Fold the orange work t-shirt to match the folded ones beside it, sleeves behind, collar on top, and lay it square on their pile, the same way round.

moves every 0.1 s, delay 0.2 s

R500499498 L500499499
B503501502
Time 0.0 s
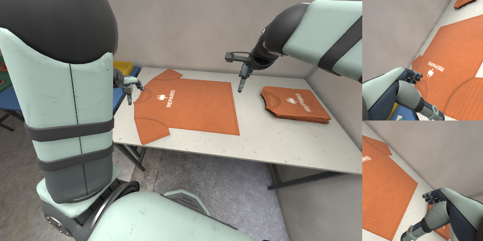C554 R556571347500600500535500594081t513490603i518589604m503590605r489590602e562512256 L449593353501600501465501406080t513510603i518411604m503411605r489410602e471509285 E521554

B510504506
R500500500 B521508513
B531512519
B540516525
B547519529
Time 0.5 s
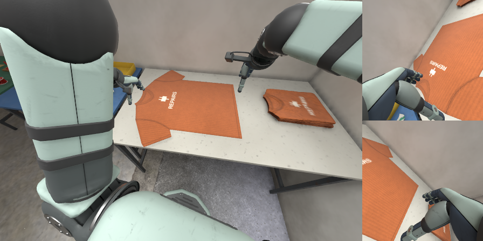C554 R556570348500600500535500594081t513490603i518589604m503590605r489590602e562512256 L449592354501600501465501406080t513510603i518411604m503411605r489410602e471510286 E520554

R499500501 B550520531
L499499497 B553521533
B553522533
B552521533
B547519530
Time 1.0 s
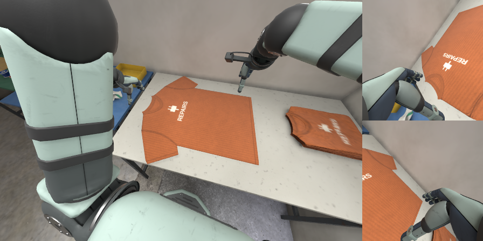C554 R556571347500600500535500594081t513490603i518589604m503590605r489590602e563512252 L449593353501600500465500406080t513510603i518411604m503411605r489410602e471509282 E520554

B540516525
B532513520
B522509514
B512504508
hold
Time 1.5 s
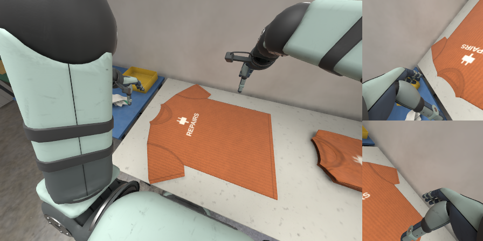C554 R556571346500600500535500594081t513490603i518589604m503590605r489590602e563511252 L449593352501600500465500406080t513510603i518411604m503411605r489410602e471509282 E521554

hold
hold
hold
hold
hold
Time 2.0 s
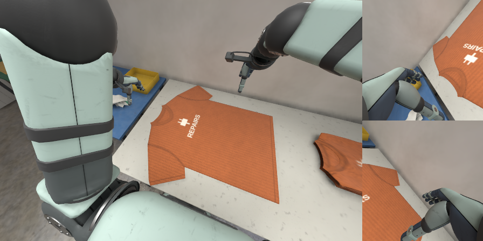C554 R556570347500600500535500594081t513490603i518589604m503590605r489590602e562512256 L449593353501600501465501406080t513510603i518411604m503411605r489410602e470509285 E520554

hold
hold
E497500
E479500
E452501
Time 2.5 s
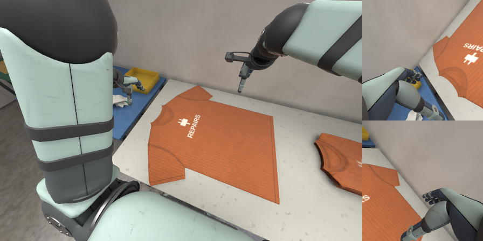C554 R556571347500600500535500594081t513490603i518589604m503590605r489590602e562512256 L449593352501600500465501406080t513510603i518411604m503411605r489410602e470509285 E520554

E428502
E422502
E440501
hold
hold
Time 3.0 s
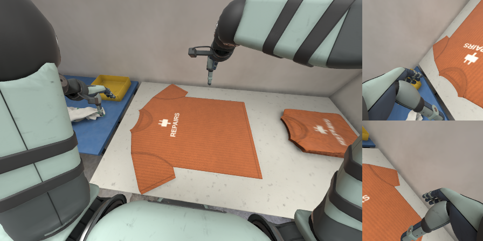C554 R522571358500600500508500600081t513490603i518589604m503590605r489590602e553512272 L418593335501600501492501400080t513510603i518411604m503411605r489410602e457509275 E505554

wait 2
R501500499
hold
Rt500501500i500499500m500499500r500499500 Li500501500m500501500r500501500
R506502495 L502502498
R513506491 L504506497t500499500
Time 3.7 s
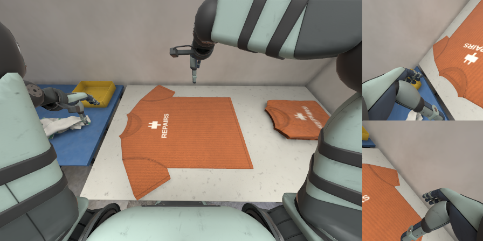C554 R512571360500600500500500600081t513490603i518589604m503590605r489590602e550512277 L410593328501600501500501400080t513510603i518411604m503411605r489410602e454509272 E500554

R519509487t500502501i500499501m500497500r500497500 L507508495m500501500r500501500
R523511484i500498501 L508510495i500502501
R525513483m500498500r500499500 L509512494t500498501m500503500r500503500
R527514482t500502501i500498501r500499500 L509513494t500497501i500503501m500503500r500503500
R528516481t500504501r500499500 L509514494m500503500
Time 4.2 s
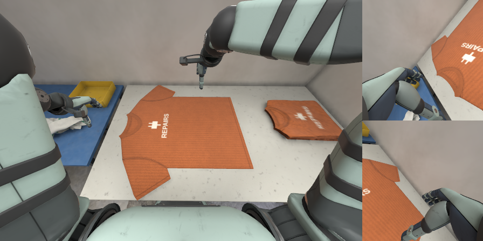C554 R519575354500600500500500600081t513492604i518587605m503587605r490586602e557510274 L412597326500600501500501400080t513509603i518412605m503412605r490412602e454510273 E500554

R530517480t500508502i500497501m500498500r500497500 L509515494500501500500t500497501i500499500m500501500
R532519478t500501500i500500499r500499500 L509516494i500502500m500502500r500502500
R532520478500501500500t500499500i500499500m500499500r500498500 L509517494t500494501r500504500
R533522477t500507501i500497501m500497500r500497500 L510518493t500501500i500501500m500501500r500501500
R533523478t500499499i500503499m500498500r500498500 L509519494t500498500i500502500m500503500r500503500
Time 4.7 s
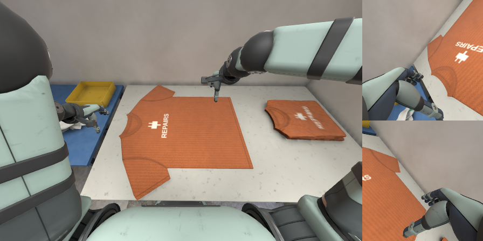C554 R534584344500600500500500600074t513497605i518583606m503585605r490585602e572510268 L417605323500600500499500400077t513506605i518416606m503415605r490415602e456512275 E500554

R534525477t500502499i500502499m500495500r500497500 L509520494i500501500m500501500r500503500
R534526477t500499499i500502499m500496500r500497500 L508521494t500489501i500506501m500504500r500505500
R533527477t500502499i500501499m500496500r500496500e534517490 L508521494t500500499i500501500m500502500r500501500
R532527478t500503500i500502499m500497500r500497500e533520490 L507520494500501500500t500499499i500503499m500505500r500502500
R531529479t500503500i500499498m500497500r500497500e532522490 L507521495t500500499i500502499m500505500r500503500
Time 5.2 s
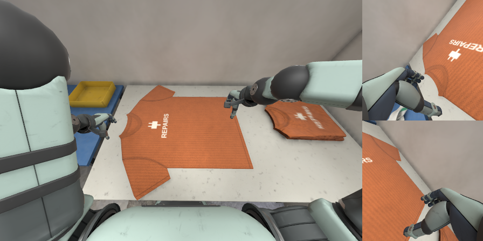C554 R551597333500600500501500600069t513499605i517580607m503580605r490580602e588515262 L421616321500600500499500400067t513499606i518420606m503419605r490420602e455515280 E500554

R530530479t500504500i500502499m500498500r500499500e530525490 L506521495t500497500i500503500
R528531481500501499500t500514500i500499500m500496500r500499500e530527490 L506521496t500496500i500502500m500501500r500503500
R527532482t500501500i500504499m500498500r500498500e529530490 L505520496t500488500i500507500m500503500r500504500
R524532483t500501500i500499499m500497500r500496500 L504520496t500499500i500502500m500502500r500502500
R521532485i500496499m500497500r500496500 L503519497t500499500i500501500m500501500r500503500
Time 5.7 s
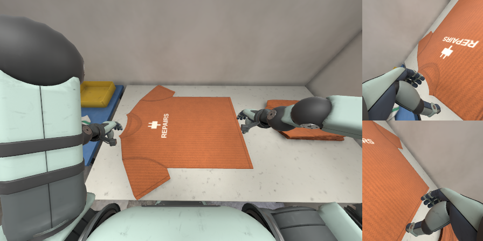C554 R567613323500600500501500600058t513508605i517580606m503576605r490577602e605527256 L425626319500600500498500400061t513497605i517424605m504424605r490424602e453520287 E500554

R517532487t500501500i500492499m500497500r500496500 L502519497t500493500i500505500m500504500e497517515
R514533489t500506500i500499501 L501518498t500499500i500502500m500502500
R511532491t500499500i500502500r500499500 L501516498500501500500t500499500m500501500r500502500
R508529494t500501500i500498500m500498500r500498500 L500515499t500494499i500504500m500503500r500503500
R505527495m500498500 L499513499t500501500i500501500m500502500r500502500
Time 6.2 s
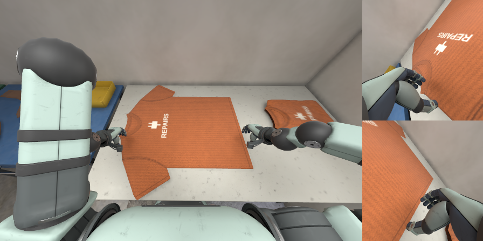C554 R576630317500600500501500600053t513509605i517576606m504572605r490572602e618544250 L426636318500600500499500400049t513490605i517429605m504427605r490427602e450528294 E500554

R503524497i500497500m500498500 L499512499t500498500i500502500
R501516498500501500500i500496500 L500508499t500503500i500499500m500501500
Rt500503500i500499500m500499500
R499500499t500499500i500501500 Lt500502500
Rt500500499i500499500
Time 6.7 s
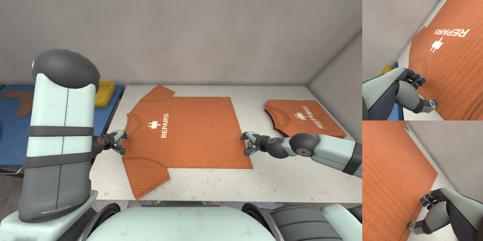C554 R578642315500600500502500600050t513508605i517572606m504570605r490571602e622556250 L426642317500600500498500400047t513490605i517431605m504430605r490429602e447534298 E500554

Rt500504500i500497500m500498500
Rt500499500i500501500m499500500
Rt500499500i500499500m500501500 L499500499
R499498498t500498500m500501500 L498500498
hold
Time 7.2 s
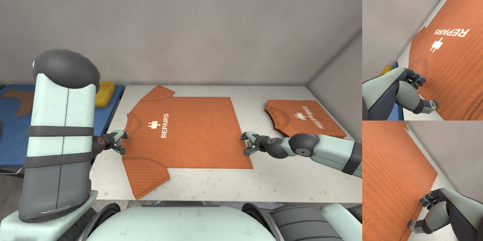C554 R578642315500600500502500600048t513510605i517571606m503569605r490571602e622556251 L426642317500600500498500400048t513491605i517430605m504430605r490429602e447534298 E500554

hold
hold
R499501499 L499501499
R499503499e502507500 L499504499
R500505499e503509498 L499506499
R500506499e502507500 L500507499
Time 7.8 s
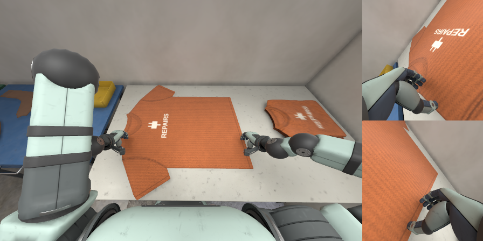C554 R578642315500600500502500600049t513509604i517570606m503570605r490571602e622556251 L426642317500600500498500400048t513491605i517430605m504430605r490429602e447534299 E500554

R500507498e501505501 L500507499
R499507499 L499508499
R499508499 L499508499
R500507499 L499507499
R500505499 L499506499
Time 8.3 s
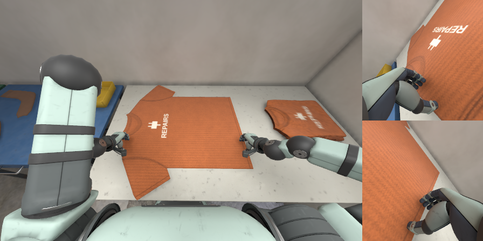C554 R578646315500600500502500600049t513509604i517570606m503570605r490571602e622560251 L426646317500600500498500400048t513491605i517430605m504430605r490429602e445537301 E500554

R500504499 L499505499
R499502499
hold
hold
hold
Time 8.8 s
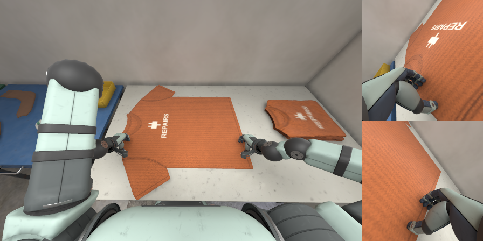C554 R578649315500600500502500600049t513509604i517570606m503570605r490571602e622561252 L426649317500600500498500400048t513491605i517430605m504430605r490429602e444540302 E500554

R500500499 L500501499
R500501499 L500502499
L499502499
R500501498
Ri501499500
hold
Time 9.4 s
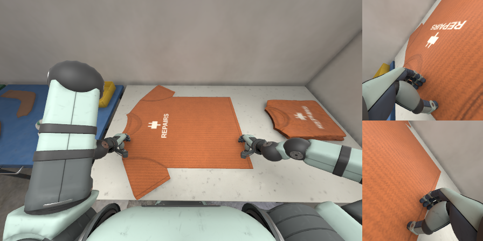C554 R578649315500600500502500600049t513508605i517570606m503570605r490571602e623561252 L426650317500600500498500400048t513491605i517430605m504430605r490429602e444541302 E500554

hold
R499502498t500501500i500499499 L499501499
R499503498 L499502499
hold
hold
L500503499m499501500
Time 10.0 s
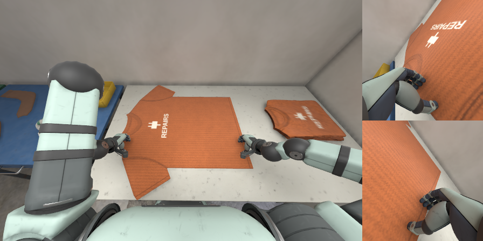C554 R578649316500600500503500600049t512508604i518570605m503570605r490571602e623561253 L426650317500600501498501400048t513491605i517430605m504430605r490429602e444541303 E500554

Ri500500501 L500504499
hold
R500503499t501501500m500501501
Lm500500501
Li501500500
Rt501502500i500499500m500499500r500499500 Lt500499500i501501500m500501501r500501500
Rt501504500r500496500 L499504499t500497500m500501500r500504500
Rt501510500i500495500m500497500r500494500 Lt501490499i500506500m500503500r500506500
Rt501517498i500491499m500495499r500494500 Lt501482498i500509499m500505499
Rt501518497i500490499m500495499 Lt501479497i500512499m500506500r500504500
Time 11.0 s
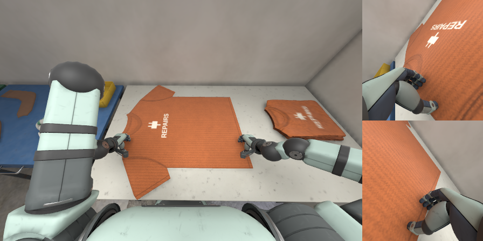C554 R578649316500600501502499600048t512509604i518569605m503569605r490570602e622561253 L426650318500600501498501400048t512492605i518431605m503431605r490430602e444542303 E500554

Rt501517496i500489498m500494499r500495500 Lt501481496i500512498m500507499r500505500
Rt500507499i500493499m500495500r500494500 L499503498t500492498m500506500r500507500
Rt500499501i500496500r500494500 Lt500500501i500505500m500505500r500508500
Rt499496502m500498501r500495500 Lt499505502i500501501
Rt499495502i500500501r500496500 Lt499506502m500501501r500504500
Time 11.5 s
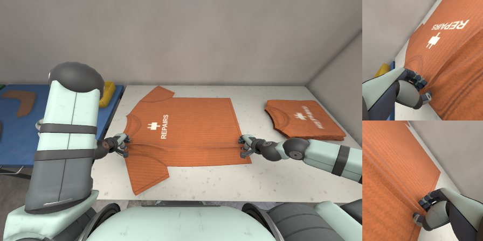C554 R578650316500600501503499600019t514529601i517559604m504561604r490561602e622561253 L426650318500600501498501400016t514469601i518443604m503439604r490439602e444542303 E500554

hold
R500502497t500494501i500502500m500501500r500502500 Lt500506501i500498501m500498501r500498500
Rt500491501i500504501m500504501r500507500 Lt500510501i500494501m500495501r500493500
Rt500490501i500505501m500505501r500509500 Lt500511501i500493501m500494501r500491500
Rt500490501i500505501 Lt500510501i500492501m500494501
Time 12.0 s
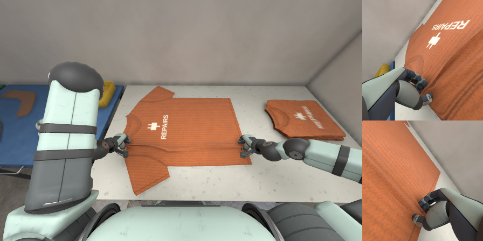C554 R578649316500600501503499600022t513525603i517559605m504559605r490556602e622561253 L426650318500600501498501400020t513475603i518443605m504441604r490445602e444542303 E500554

Rt500492501i500505501m500504501 Lt500508501i500493501m500495501
Rt500493500i500505500 Li500493501
Rt500495500i500505500m500503500 Lt500505501i500494500m500497501
Rt500498500i500502500m500501500r500498500 Lt500501501i500497500m500499501r500501500
Rt500503500i500498500m500499500 Lt500497500i500501500r500503500
